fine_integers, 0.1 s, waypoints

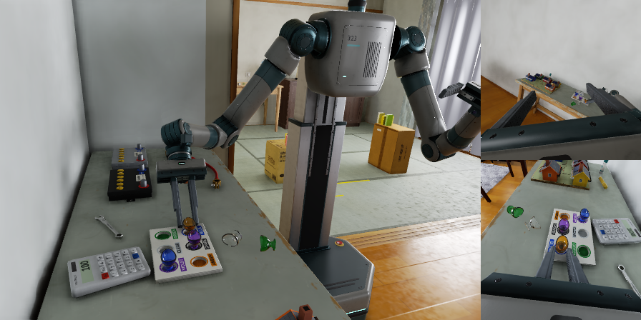R 435 -694 28, 71 0 -71, 0 -100 0, 28. L 568 0 328, 38 -92 -7, -83 -37 42, 128. Camera 1162 -811 443, -90 31 -32, 31 95 4
43537,-69388,2766,28970,26,12049,2759,56797,-9,32773,16543,-6444,11367,12800

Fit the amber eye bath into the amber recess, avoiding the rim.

43913,-69348,5364,29003,3,12017,2629,56836,-51,32710,16526,-6446,11381,12800
